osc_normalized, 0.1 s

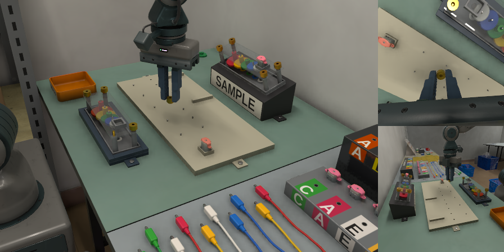R 427 -50 907, 1 0 -100, -61 79 0, 15. Camera 112 -695 1275, 41 74 -53, 88 -48 1

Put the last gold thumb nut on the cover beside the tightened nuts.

[-0.055, -0.016, 0.022, 0.002, 0.011, 0.229, 0.84]
